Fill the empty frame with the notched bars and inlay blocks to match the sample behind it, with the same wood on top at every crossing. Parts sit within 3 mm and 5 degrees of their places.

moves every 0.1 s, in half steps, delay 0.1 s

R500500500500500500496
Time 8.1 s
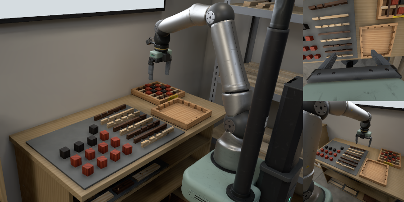C524 R512624592500600500568500573110e557539519

R496502499500504500500
R489504498500510500492
R480508498500516500500
R473512497500520500489
R466516496500526500500
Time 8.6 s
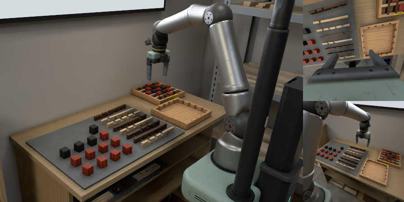C524 R508626592500600500576500565087e555540520

R460518493500532500489
R459520492500536500500
R459522492500536500490
R459524495500534500500
R457526493500534500489
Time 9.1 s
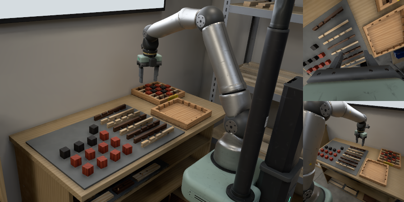C524 R497631590500600500593500538066e548544521

R459526495501536501500
R462526494501536501489
R463528493500536500500
R463530493500536500489
R463530493500536500500
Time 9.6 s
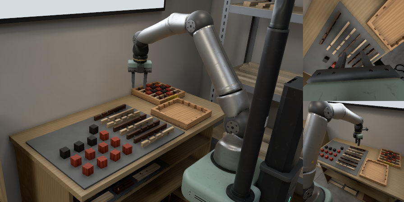C524 R487638588500600500600500507033e541547522

R464532494500534500500
R466536496500534500500
R469536496500536500500
R472538495501536501500
R474540495501534501500
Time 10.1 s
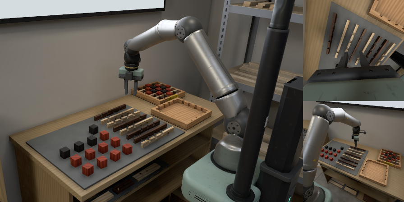C524 R477649587500600500595500470033e531554523

R479542497500534500500
R480544498500536500500
R484542496500534500500
R491540498500530500500
R494536500501526501500
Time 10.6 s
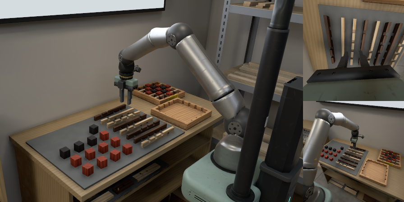C524 R472660586500600500581500442033e523560524

R497532500500522500500
R499530499500514500500
R500532500
R500528500
R500520500
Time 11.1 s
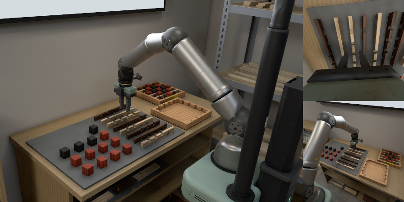C524 R472669586500600500574500433033e520564525

R500510500
R500502500
hold
hold
R500520500
R500540500
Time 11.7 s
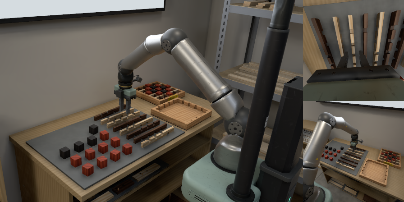C524 R472670586500600500574500433033e520565526

R499548501
R500544500
R500534500
R500524500
R500512500
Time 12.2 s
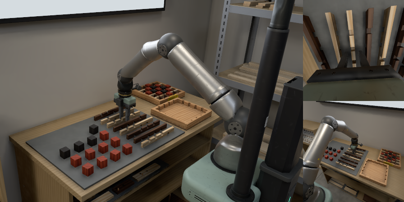C524 R472682586500600500574500433033e517571528

hold
hold
R500500500500502500467
hold
hold
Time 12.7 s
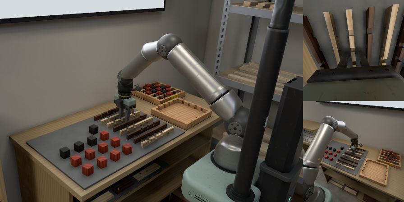C524 R472683586500600500574500432019e517571528

hold
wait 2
R500484500
R500464500
R503444500
R511434502
